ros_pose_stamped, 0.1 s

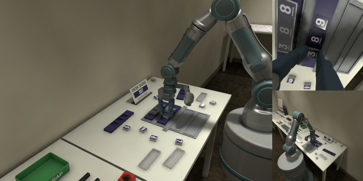R 437 122 34, -9 7 -99, -99 -8 8, 30. Base. Camera -32 1035 678, 54 -72 -44, -80 -60 -1
pose: {position: {x: 0.4374, y: 0.1220, z: 0.0336}, orientation: {x: 0.733, y: -0.677, z: -0.057, w: 0.004}}
gripper: {position: 0.0304}
base: {forward: 0.0000, left: 0.0000, turn_left: 0.000}

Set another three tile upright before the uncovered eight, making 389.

pose: {position: {x: 0.4360, y: 0.1205, z: 0.0334}, orientation: {x: 0.733, y: -0.677, z: -0.059, w: 0.008}}
gripper: {position: 0.0206}
base: {forward: 0.0001, left: -0.0001, turn_left: 0.000}
